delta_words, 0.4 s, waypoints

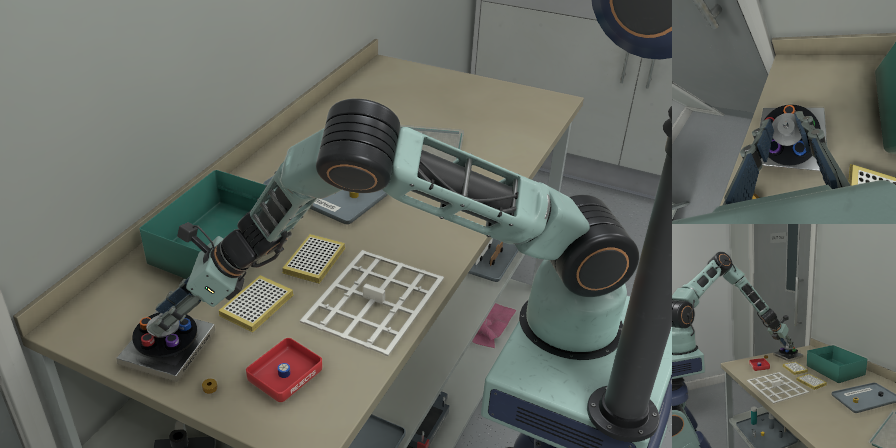R -329 951 1047, -70 71 7, 10 -1 100, 40. Base. Camera 1035, -1 59 81, 100 3 0

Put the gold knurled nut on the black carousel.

R right 1 up 15 tipaway 0 close 1 B500500500
